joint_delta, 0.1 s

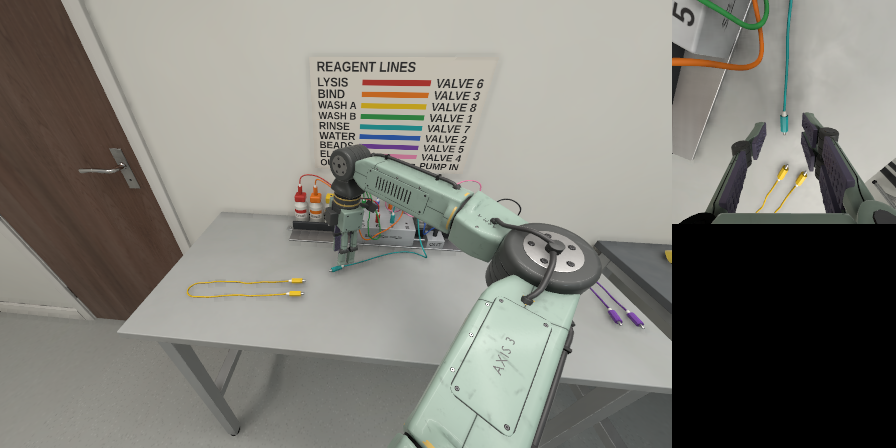R joints 46 104 -85 94 109 -92 -70, 744 44 916, -4 7 -100, -86 -50 0, 45. Torso joints 618. Base. Head 6 36. Camera 243 9 1364, 81 8 -58, 10 -100 0

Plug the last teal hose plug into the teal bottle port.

R501495493504495507499478 B500500500 E500501
